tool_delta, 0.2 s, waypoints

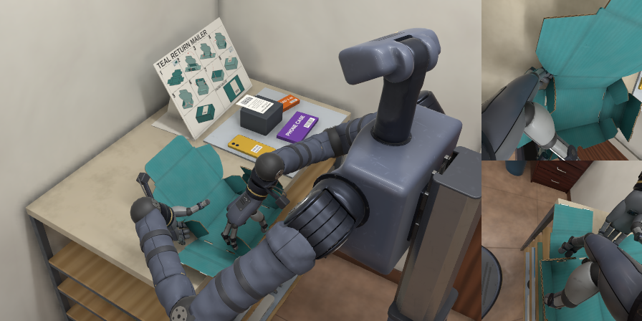R 24 1087 1000, 19 98 8, -89 21 -40, 75, tips 15 2 124, 24 92 126, 7 92 126, -10 40 66, -22 39 59. L -111 1064 1056, 84 28 46, 42 -87 -25, 96, tips 15 34 108, 21 -128 109, 4 -128 110, -12 -128 106, -30 -123 86. Base. Camera 1980, 0 64 77, 100 0 0

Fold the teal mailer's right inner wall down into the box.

R502493470497502509501t500499500i500500500m500500500r500501499l500500500 L500500499t500500500i500500500m500500500r500500500l500499500 B500500500
